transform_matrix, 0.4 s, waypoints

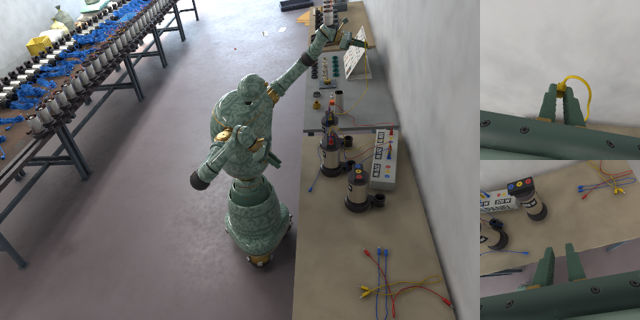R 448 -348 385, 61 21 -77, 33 -94 0, 19. L 607 366 637, 90 27 -35, 29 -96 0, 12. Base. Camera 1117 -1447 1428, -49 62 -61, 85 51 -17
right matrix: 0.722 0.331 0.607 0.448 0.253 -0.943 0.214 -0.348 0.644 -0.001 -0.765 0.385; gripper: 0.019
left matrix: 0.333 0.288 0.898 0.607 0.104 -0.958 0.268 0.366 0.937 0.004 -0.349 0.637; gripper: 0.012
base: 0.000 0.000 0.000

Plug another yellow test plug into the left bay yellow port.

right matrix: 0.722 0.331 0.607 0.448 0.253 -0.944 0.214 -0.348 0.644 -0.001 -0.765 0.386
left matrix: 0.475 0.170 0.863 0.655 0.085 -0.985 0.148 0.385 0.876 0.003 -0.483 0.500; gripper: 0.000
